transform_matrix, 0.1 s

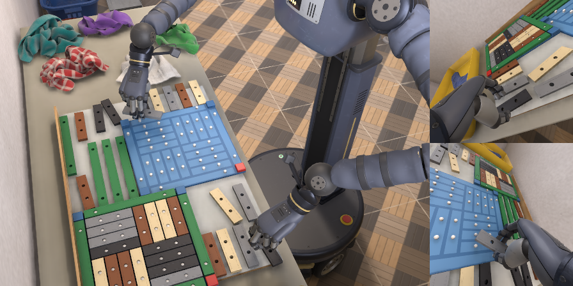R 499 -229 814, 1 0 -100, 75 66 1, 22, tips 14 28 124, 24 66 125, 6 66 125, -10 43 56, -22 42 51. L 453 317 788, 2 -1 -100, -99 16 -2, 34, tips 15 -23 124, 24 -71 125, 6 -71 125, -10 -40 66, -22 -39 60. Base. Camera 909 758 1810, -38 -56 -74, -83 56 0
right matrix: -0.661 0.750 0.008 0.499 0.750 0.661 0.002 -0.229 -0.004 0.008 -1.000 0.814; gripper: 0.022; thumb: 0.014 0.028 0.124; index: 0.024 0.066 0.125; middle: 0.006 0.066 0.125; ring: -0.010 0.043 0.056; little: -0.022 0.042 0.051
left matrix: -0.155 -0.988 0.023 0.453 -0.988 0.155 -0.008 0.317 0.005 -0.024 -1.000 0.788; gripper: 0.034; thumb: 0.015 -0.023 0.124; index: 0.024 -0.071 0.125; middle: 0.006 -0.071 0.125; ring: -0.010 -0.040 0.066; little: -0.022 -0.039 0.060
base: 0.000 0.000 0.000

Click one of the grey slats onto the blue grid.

right matrix: -0.777 0.630 0.010 0.496 0.630 0.777 0.007 -0.213 -0.003 0.012 -1.000 0.813; gripper: 0.008; thumb: 0.017 0.048 0.118; index: 0.022 0.055 0.122; middle: 0.006 0.058 0.122; ring: -0.011 0.042 0.056; little: -0.021 0.042 0.051
left matrix: -0.155 -0.988 0.023 0.453 -0.988 0.155 -0.009 0.317 0.005 -0.024 -1.000 0.788; middle: 0.006 -0.070 0.125; ring: -0.010 -0.040 0.067; little: -0.021 -0.039 0.060
